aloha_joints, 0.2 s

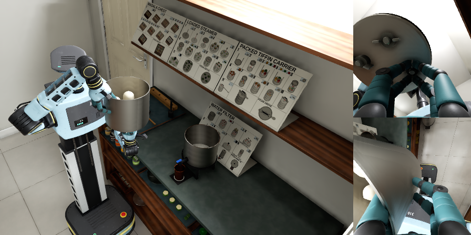R joints 129 19 -72 77 -51 108 -13, 364 -7 603, 0 27 -96, 1 -96 -27, 0, tips 18 -7 129, 19 7 131, -19 8 131, -19 -5 130. L joints -12 -3 -22 117 -6 74 -146, 323 121 470, 0 4 100, -60 80 -3, 0, tips 18 7 130, 19 -7 130, -19 -7 130, -19 7 130. Torso joints 814. Base. Camera 1236 -461 1317, -56 55 -62, 68 73 5
[-0.217, -0.057, -0.377, 2.047, -0.103, 1.295, -2.546, 0.00, 0.018, 0.007, 0.130, 0.019, -0.007, 0.130, -0.019, -0.007, 0.130, -0.019, 0.007, 0.130, 2.245, 0.329, -1.263, 1.350, -0.891, 1.879, -0.235, 0.00, 0.018, -0.007, 0.129, 0.019, 0.007, 0.131, -0.019, 0.008, 0.131, -0.019, -0.005, 0.130, 0.814, 0.000, 0.000, 0.000]

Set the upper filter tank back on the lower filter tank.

[-0.184, 0.012, -0.415, 2.065, -0.034, 1.272, -2.407, 0.00, 0.018, -0.006, 0.124, 0.019, 0.014, 0.118, -0.019, 0.015, 0.117, -0.019, -0.016, 0.116, 2.235, 0.353, -1.244, 1.357, -0.878, 1.855, -0.234, 0.00, 0.018, 0.018, 0.111, 0.020, -0.034, 0.096, -0.019, -0.033, 0.097, -0.019, 0.033, 0.097, 0.814, 0.000, 0.000, 0.000]
